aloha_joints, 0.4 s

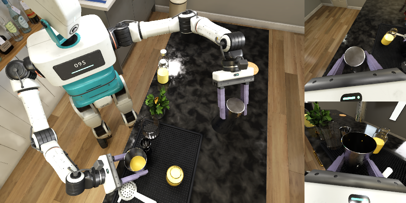R joints 56 8 -31 63 -97 79 -58, 591 59 51, 4 86 -50, 100 -5 0, 74. L joints 110 67 -89 75 -81 70 -8, 625 448 208, 63 -19 -75, -29 -96 0, 71. Torso joints 404. Camera 777 64 834, -47 19 -86, 45 89 -5
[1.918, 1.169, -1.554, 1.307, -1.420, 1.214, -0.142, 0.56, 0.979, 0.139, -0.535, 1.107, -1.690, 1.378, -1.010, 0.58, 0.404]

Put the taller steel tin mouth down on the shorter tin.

[2.023, 1.030, -1.509, 1.240, -1.339, 1.364, -0.191, 0.41, 0.977, 0.139, -0.535, 1.105, -1.690, 1.377, -1.013, 0.44, 0.405]
